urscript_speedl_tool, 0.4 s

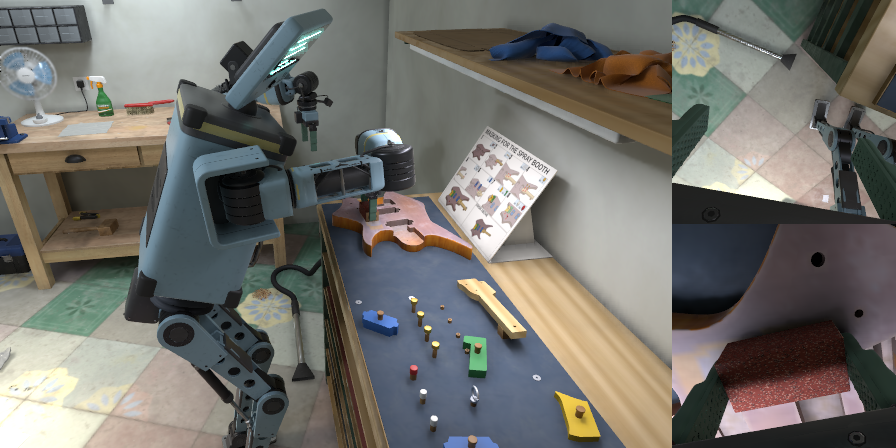R 90 639 1316, 1 100 0, -21 0 98, 79. L -104 522 1635, 1 100 0, 31 0 -95, 110. Base. Camera 711, -1 46 89, 100 2 0

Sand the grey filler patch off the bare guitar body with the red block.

speedl(in_tool([0.007, -0.065, 0.001, 0.00, 0.00, 0.00]), a=5) # right
rq_move(95) # right
speedl(in_tool([0.000, 0.000, 0.000, 0.00, 0.00, 0.00]), a=5) # left
rq_move(0) # left
set_base([0.000, 0.000, -0.001])
